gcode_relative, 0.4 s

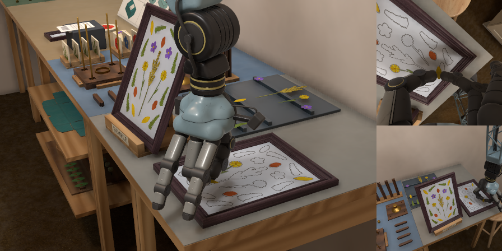R 569 -225 36, -2 -1 -100, -80 -61 2, 6, tips 0 -17 158, 30 117 162, 0 12 160, -30 117 163. Camera 252 -1013 560, 30 85 -44, 93 -36 -4

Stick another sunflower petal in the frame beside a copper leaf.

G91 G1 X-6.7 Y-3.8 Z-9.8 A0.1 B-0.2 C-0.7 S3.0
